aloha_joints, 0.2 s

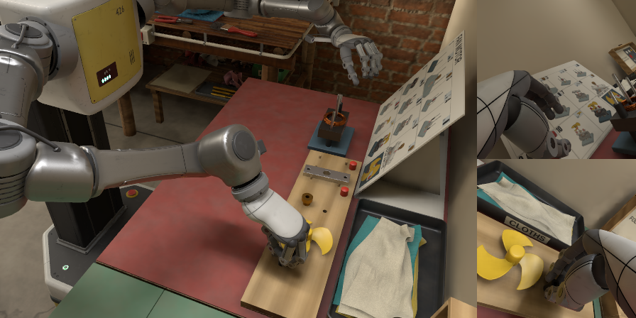R joints 76 70 -90 118 45 -64 92, 669 -283 45, 0 0 -100, 98 -21 0, 6, tips 17 38 135, 26 60 135, 7 61 135, -11 44 65. L joints 26 68 -18 102 125 -27 -43, 690 325 119, 45 -58 -69, -54 43 -72, 39, tips 14 -23 134, 25 -79 136, 7 -79 135, -11 -80 132. Torso joints 563. Base. Camera 785 -778 677, -30 72 -63, 92 39 1
[0.448, 1.189, -0.311, 1.772, 2.174, -0.479, -0.759, 0.38, 0.014, -0.023, 0.134, 0.025, -0.079, 0.136, 0.007, -0.079, 0.135, -0.011, -0.080, 0.132, 1.334, 1.230, -1.574, 2.054, 0.778, -1.120, 1.607, 0.06, 0.017, 0.038, 0.135, 0.026, 0.060, 0.135, 0.007, 0.061, 0.135, -0.011, 0.044, 0.065, 0.563, 0.000, 0.000, 0.000]

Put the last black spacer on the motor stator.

[0.448, 1.189, -0.311, 1.772, 2.174, -0.480, -0.759, 0.38, 0.014, -0.023, 0.134, 0.025, -0.079, 0.136, 0.007, -0.079, 0.135, -0.011, -0.080, 0.132, 1.337, 1.232, -1.573, 2.056, 0.783, -1.122, 1.604, 0.00, 0.017, 0.045, 0.133, 0.025, 0.057, 0.134, 0.007, 0.057, 0.133, -0.011, 0.044, 0.064, 0.563, 0.000, 0.000, 0.000]
